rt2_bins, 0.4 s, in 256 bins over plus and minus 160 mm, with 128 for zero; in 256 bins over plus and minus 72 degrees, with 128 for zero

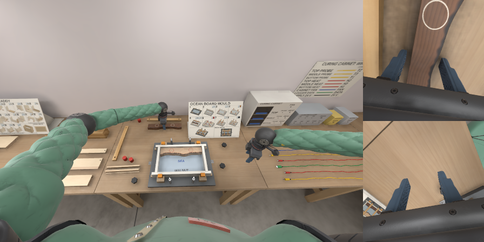R 502 -414 140, 0 0 -100, -93 36 0, 51. L 863 146 21, -1 0 -100, -100 -2 1, 60. Base. Head 0 46. Camera 146 -4 831, 69 0 -72, 0 -100 0

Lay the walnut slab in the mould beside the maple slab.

0 128 128 128 128 128 128 136 128 128 128 128 128 128 210 128 128 128 128 128
